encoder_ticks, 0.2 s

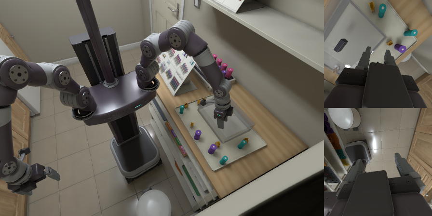R joints 43 14 19 106 0 40 -43, 323 -432 142, 0 0 -100, 0 -100 0, 94. L joints 26 17 27 91 -1 27 1, 478 394 143, 26 14 -95, 44 -90 -1, 42. Torso joints 719. Base. Camera 705 -101 840, -53 31 -79, 51 86 0
2536,2212,2264,3256,2047,2508,1560,94,2343,2245,2351,3086,2034,2360,2063,42,719,0,0,2048

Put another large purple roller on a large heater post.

2537,2212,2264,3256,2048,2509,1559,94,2272,2278,2350,3058,2051,2357,2044,42,719,0,0,2048
